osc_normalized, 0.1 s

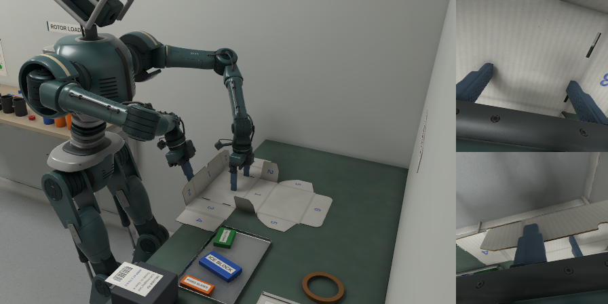R 341 65 864, 36 5 -93, -1 100 5, 0. L 468 209 815, 1 0 -100, -1 100 0, 108. Base. Camera 984 -1062 1592, -37 82 -44, 91 42 3

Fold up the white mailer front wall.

[0.092, 0.000, -0.034, 0.000, 0.000, 0.000, 1.00, 0.000, 0.000, 0.000, 0.000, 0.000, 0.000, -0.99, 0.000, 0.000, 0.000]
